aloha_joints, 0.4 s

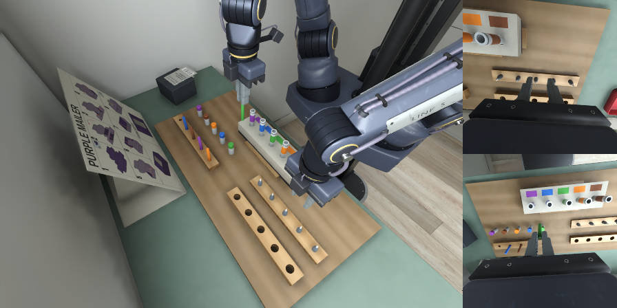R joints -23 22 -2 93 -19 73 31, 443 -125 215, 1 0 -100, 6 100 0, 8. L joints -13 32 -1 95 -22 59 21, 481 152 114, 0 0 -100, 6 100 0, 30. Torso joints 466. Camera 742 253 611, -33 -50 -80, -80 59 -4
[-0.223, 0.563, -0.023, 1.657, -0.386, 1.029, 0.358, 0.27, -0.401, 0.378, -0.040, 1.631, -0.329, 1.271, 0.542, 0.07, 0.466]

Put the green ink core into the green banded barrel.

[-0.040, 0.604, -0.053, 1.563, -0.383, 1.006, 0.144, 0.27, -0.566, 0.398, 0.022, 1.671, -0.311, 1.281, 0.766, 0.00, 0.466]
